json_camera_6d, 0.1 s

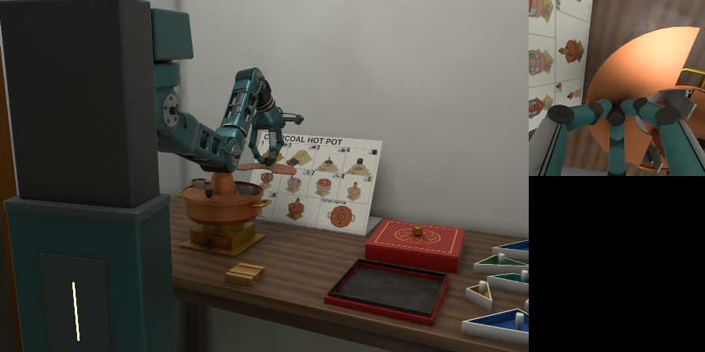R 12 -48 1583, 1 97 23, -70 17 -69, 15, tips 0 -16 152, 12 7 152, -15 9 152. Base. Camera 542, 0 -97 -23
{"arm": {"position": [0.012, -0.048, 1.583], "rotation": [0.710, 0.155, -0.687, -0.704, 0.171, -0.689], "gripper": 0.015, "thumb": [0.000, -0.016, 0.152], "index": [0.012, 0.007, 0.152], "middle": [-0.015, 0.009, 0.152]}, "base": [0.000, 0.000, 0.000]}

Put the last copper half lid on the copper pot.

{"arm": {"position": [-0.038, -0.060, 1.579], "rotation": [0.716, 0.158, -0.681, -0.699, 0.165, -0.696], "gripper": 0.000, "thumb": [0.000, 0.006, 0.139], "index": [-0.015, -0.008, 0.132], "middle": [0.013, -0.008, 0.131]}, "base": [0.000, 0.000, 0.000]}
